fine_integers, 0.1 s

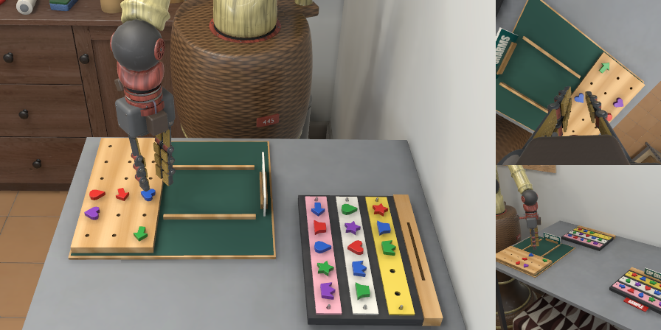R 488 -355 94, 0 1 -100, 31 -95 0, 31. Base. Camera 1393 -511 871, -72 28 -64, 35 94 1
48777,-35477,9409,-30978,-4899,-72,3094,0,0,0

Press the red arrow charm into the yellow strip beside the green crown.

45632,-39802,8962,-30793,-6131,85,3096,3,2,-1
